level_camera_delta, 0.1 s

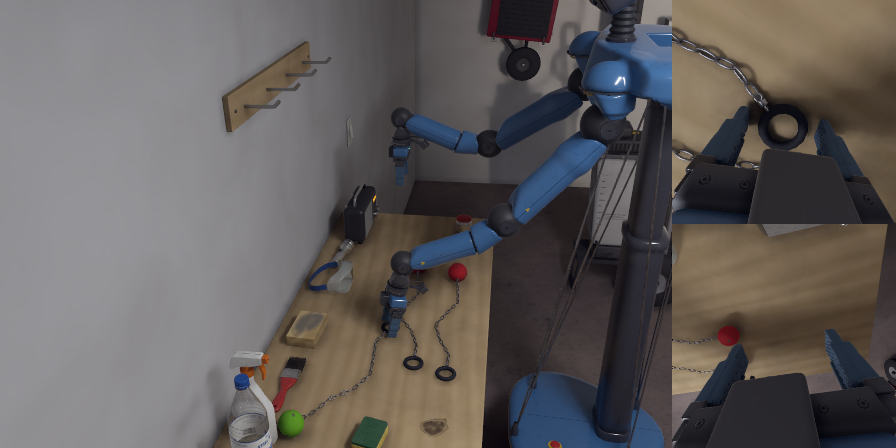R 194 886 2157, 0 100 0, 24 0 97, 94. L 100 1164 1616, -20 98 -3, -12 0 99, 80. Camera 1180, -3 44 90, 100 6 0

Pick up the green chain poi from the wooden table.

R500500500500500500490 L500499500500500500460
